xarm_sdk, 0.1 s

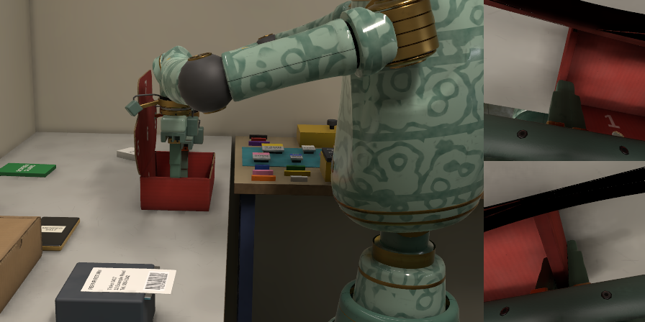R 492 -201 817, 1 0 -100, 9 -100 0, 10. L 470 15 882, 0 0 -100, 9 -100 0, 0. Base. Camera 205 1373 1260, 9 -96 -25, -99 -10 2
right.set_servo_cartesian([491.7, -200.7, 816.9, -180.0, -0.4, 5.3])
right.set_gripper_position(75)
left.set_servo_cartesian([469.6, 14.7, 882.5, 179.8, -0.2, 5.4])
left.set_gripper_position(0)
base.move(0.0, 0.0, 0.0)

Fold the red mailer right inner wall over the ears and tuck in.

right.set_servo_cartesian([491.2, -201.9, 809.0, -180.0, 0.1, 5.3])
right.set_gripper_position(183)
left.set_servo_cartesian([469.6, 15.7, 875.1, 180.0, 0.2, 5.5])
base.move(0.0, 0.1, 0.0)
